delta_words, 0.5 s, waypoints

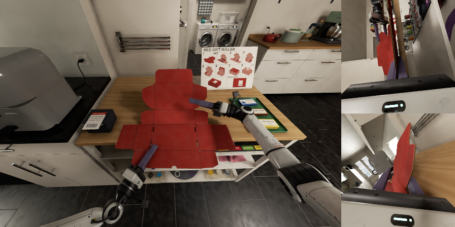R 113 382 477, -94 -2 34, 23 69 68, 56. L -76 500 271, 46 -3 89, 2 100 2, 3. Base. Head 0 45. Camera 1364, 0 70 71, 100 0 0

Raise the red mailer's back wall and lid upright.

R right 5 down 22 near 55 tipaway 27 ccw 15 tipright 14 close 36 L left 2 down 2 away 1 tipnear 1 ccw 1 tipleft 1 close 3 B500500500 E499500
